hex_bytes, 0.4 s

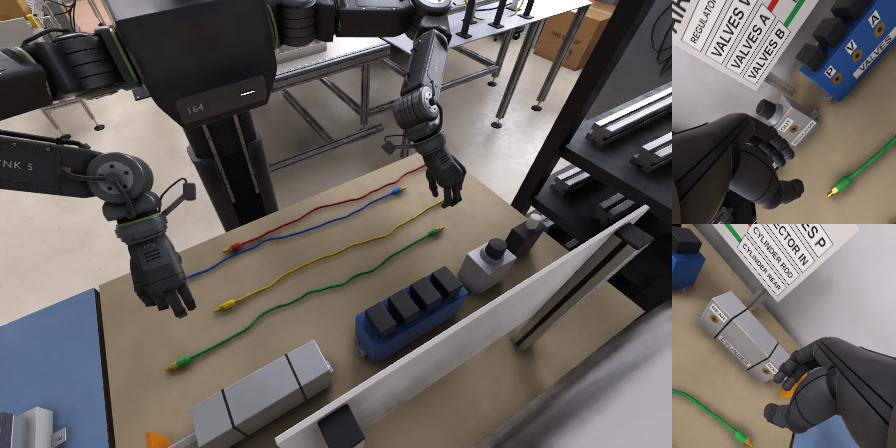R -261 472 250, -9 99 -8, 50 -2 -87, 23, tips 13 22 104, 20 57 105, 5 57 105, -8 34 56, -18 33 50. L 214 534 518, 18 98 7, -50 3 87, 23, tips 13 -22 104, 20 -57 105, 5 -57 105, -8 -34 55, -18 -33 50. Base. Camera 1505, -3 77 64, 100 4 0

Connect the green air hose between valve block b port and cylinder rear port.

602817BD67D1762818AF480080080080080080080080080080080080080080080085180993B81B7FE818B2080180F7FE800800800800800800800800800800800800800800800
